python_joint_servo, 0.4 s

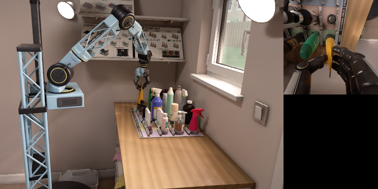R joints 15 44 48 101 -30 44 -123, 700 276 217, 2 21 -98, -97 23 3, 13, tips 0 -20 175, 30 13 178, 0 16 178, -30 13 178. Torso joints 572. Camera -28 -1454 644, 38 89 -25, 92 -38 4
arm.servo_j([0.266, 0.762, 0.843, 1.768, -0.523, 0.767, -2.142])
arm.gripper.move(0.013)
arm.move_thumb(0.000, -0.020, 0.175)
arm.move_index(0.030, 0.013, 0.178)
arm.move_middle(0.000, 0.016, 0.178)
arm.move_ring(-0.030, 0.013, 0.178)
torso.move(0.572)

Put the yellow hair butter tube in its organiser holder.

arm.servo_j([0.256, 0.782, 0.830, 1.774, -0.537, 0.747, -2.140])
arm.gripper.move(0.000)
arm.move_thumb(0.000, -0.004, 0.169)
arm.move_index(0.030, 0.003, 0.174)
arm.move_middle(0.000, 0.006, 0.174)
arm.move_ring(-0.030, 0.005, 0.175)
